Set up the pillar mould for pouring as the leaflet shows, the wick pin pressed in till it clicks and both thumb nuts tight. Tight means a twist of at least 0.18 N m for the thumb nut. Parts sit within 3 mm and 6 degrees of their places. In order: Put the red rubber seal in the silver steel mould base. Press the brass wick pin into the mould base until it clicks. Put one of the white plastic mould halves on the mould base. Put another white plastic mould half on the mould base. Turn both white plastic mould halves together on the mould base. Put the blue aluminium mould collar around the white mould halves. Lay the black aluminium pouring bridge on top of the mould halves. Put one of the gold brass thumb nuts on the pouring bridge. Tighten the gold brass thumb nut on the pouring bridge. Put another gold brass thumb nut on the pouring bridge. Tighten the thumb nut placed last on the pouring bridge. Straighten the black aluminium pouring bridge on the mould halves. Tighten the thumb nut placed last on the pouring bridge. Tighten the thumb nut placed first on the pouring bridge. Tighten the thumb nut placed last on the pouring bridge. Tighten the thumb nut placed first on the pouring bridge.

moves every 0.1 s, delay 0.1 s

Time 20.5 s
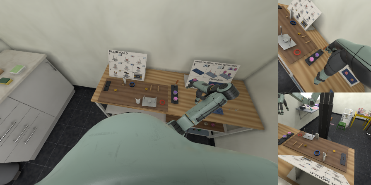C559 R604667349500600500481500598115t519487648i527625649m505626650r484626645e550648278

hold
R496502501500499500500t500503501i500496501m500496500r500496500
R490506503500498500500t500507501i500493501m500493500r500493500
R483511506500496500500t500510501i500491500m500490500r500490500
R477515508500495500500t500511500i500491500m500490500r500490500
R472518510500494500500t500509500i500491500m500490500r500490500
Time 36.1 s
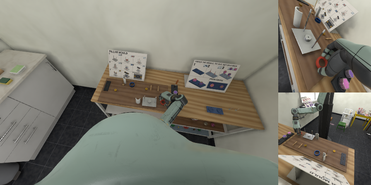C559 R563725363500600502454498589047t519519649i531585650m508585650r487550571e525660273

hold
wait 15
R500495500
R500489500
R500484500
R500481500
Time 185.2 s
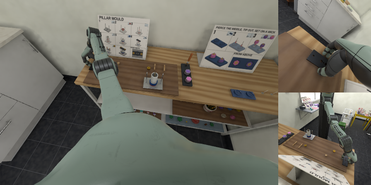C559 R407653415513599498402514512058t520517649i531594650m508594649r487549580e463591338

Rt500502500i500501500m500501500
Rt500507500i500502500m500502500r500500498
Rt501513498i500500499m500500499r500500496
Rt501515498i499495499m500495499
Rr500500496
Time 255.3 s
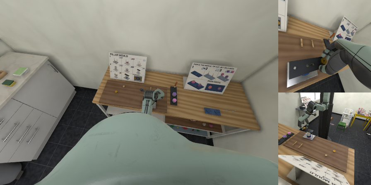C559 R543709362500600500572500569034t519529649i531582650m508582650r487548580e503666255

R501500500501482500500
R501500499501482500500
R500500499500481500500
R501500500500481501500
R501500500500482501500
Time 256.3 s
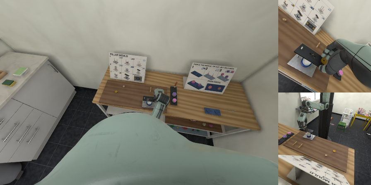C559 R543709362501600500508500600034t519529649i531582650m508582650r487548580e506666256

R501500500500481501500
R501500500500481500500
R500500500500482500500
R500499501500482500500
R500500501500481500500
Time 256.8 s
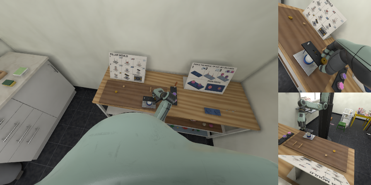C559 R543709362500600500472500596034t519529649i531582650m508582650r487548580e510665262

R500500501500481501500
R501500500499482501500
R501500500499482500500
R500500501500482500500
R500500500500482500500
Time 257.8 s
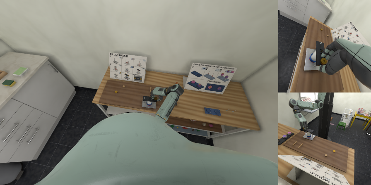C559 R543709362501600501416500554034t519529649i531582650m508582650r487548580e523659279

R500499500500481501500
R500500500499482500500
R500500500499482500500
R500499501500482500500
R500499501500484500500
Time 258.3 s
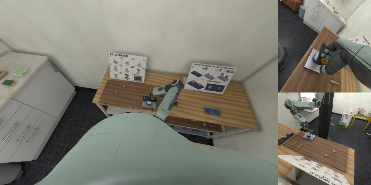C559 R542709362500600500402500520034t519529649i531582650m508582650r487548580e528654288

R500500500500487500500
R500500500500491500500
R500500500500494500500
hold
hold
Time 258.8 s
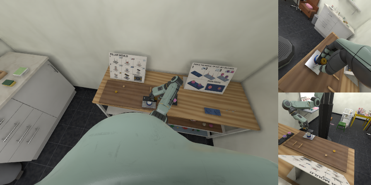C559 R542709362499600501400499498034t519529649i531582650m508582650r487548580e530650294

Rt500502500i500497500m500498500
Rt500505500i500493500m500495500
Rt500508500m500492500
Rt500510500i500493499m500495500
Rt500504500i500498499m500498500
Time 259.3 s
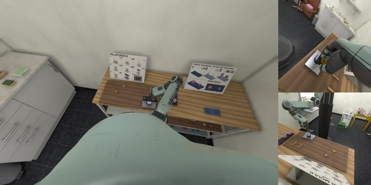C559 R542709362499600501400499497024t519534649i531577651m508577650r487548580e530650294

Rt500501499i499497499m500498499
Rt501507497i499494498m499495498r500500498
Rt501513496i499491498m499492497r500500496
R500500500500501499500t501514496
R500499500500503499500t501514496i498492498r500500496
R500499500500506500500r500500497
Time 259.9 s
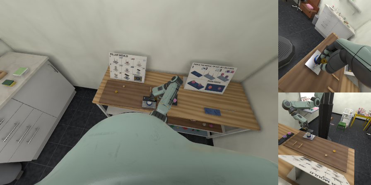C559 R542709362500600501400500498019t519537648i531574650m508575650r487548576e530650294

R501500500500510500500r500500497
R501499500500514500500t502514496r500501497
R500499500500517500500
R500499500500518500500m500493497r500501497
R501499500500518500500
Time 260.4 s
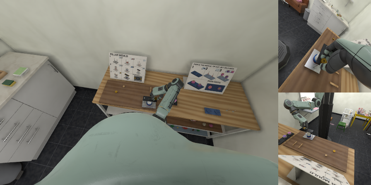C559 R542709362500600500402500520019t519537648i531574650m508575650r487549571e528654289

R501500499500519500500r500501497
R500500499501519500500
R500499499501519500500
R500500499500519500500r500502499
R501500499500518500500
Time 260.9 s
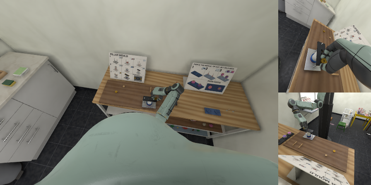C559 R543709362500600500415500553019t519537648i531574650m508575650r487550568e524658279

R501499499500518499500
R501500499500519499500
R501500499500519500500
R500499499500519500500
R500500499500519499500
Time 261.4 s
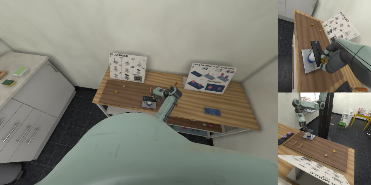C559 R543709362500600500439500580019t519537648i531575650m508575650r487552567e518662270

R500500499500518499500
R500499499500518500500
R500499499500519500500
R500499499500519499500
R500499499500518499500
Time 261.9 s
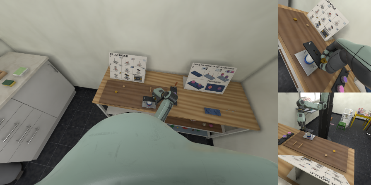C559 R543709362499600500472500596019t519537648i531575650m508575650r487552567e511664262

R501500499500519499500
R501499499500519499500
R500499499500519500500
R500500499500518500500
R500500499500518499500
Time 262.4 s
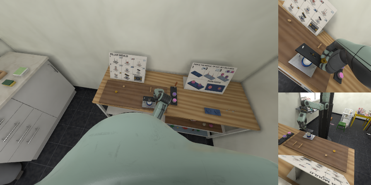C559 R543709362500600500507500600019t520537648i531575650m508575649r487552567e506665256

R500500499500519499500
R500500499500519500500
R500500499500519500500
R500500499500518500500
R500499499499518500500
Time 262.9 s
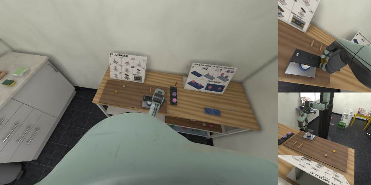C559 R543709362500600500542500591019t520537648i531575650m508575649r487552567e504666253

R499499498499519500500
R499500498500519499500t500513497i499491497
R500500499499519499500
R500499499499518500500
R500499499499518500500
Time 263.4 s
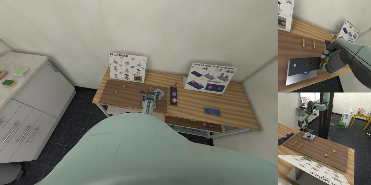C559 R543709362500600500572500570018t519537648i531574650m508575649r487552567e503666254

R499500499499519500500
R500499499500519500500
R500499499500518500500
R500499499499518500500
R500500499499519500500
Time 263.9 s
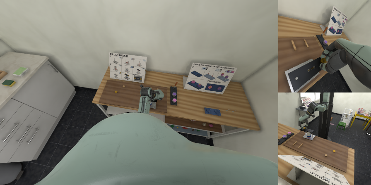C559 R543709362500600501592500540018t519537648i532574650m508575649r487552567e504665261

R500500499499519500500
R500499499499519500500
R500499499500519500500
R500500499500518501500
R500500499499518501500
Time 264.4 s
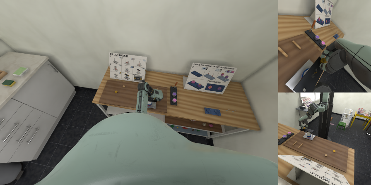C559 R543709361500600500600500505018t519537649i532574650m508575649r487552567e504663270

R500499499499519500500
R500500499499519500500
R500500499499518500500
R500500499500517500500
R500500499500515500500t502514496m500494498
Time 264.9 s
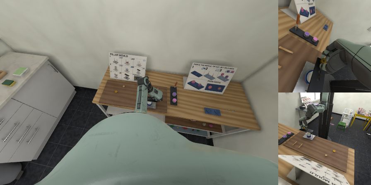C559 R542709361500600500595500469018t519537649i532574650m508574649r487552567e504660281

R500500499499511501500
R500500499499507501500
R500500499500504500500
hold
hold
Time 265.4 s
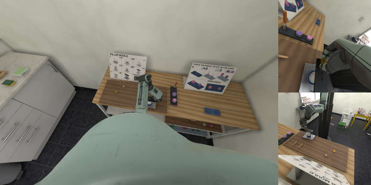C559 R542709361500600500588500452019t519536649i531574650m508574649r487552567e505658287

Rt501511497i498494498m500496499
Rt500504499i499498499m500499499
Rt500499500i500501500m500501500
hold
Ri500501500m500501500
Rt500499500i500501500m500501500
Rt500497500i500503500m500503500
Rt500494500i500507500m500506500r500498504
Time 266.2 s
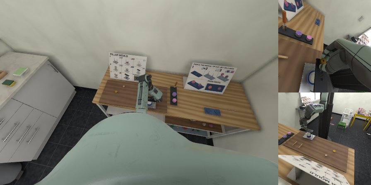C559 R542709361500600500588500452023t520534649i531577650m508576649r487552567e505658287

R500499500t500496500r500497507
Ri499503500r500497508
Rr500499507
R499500500500497500500t500501500r500499505
R499500500500494500500r500500503
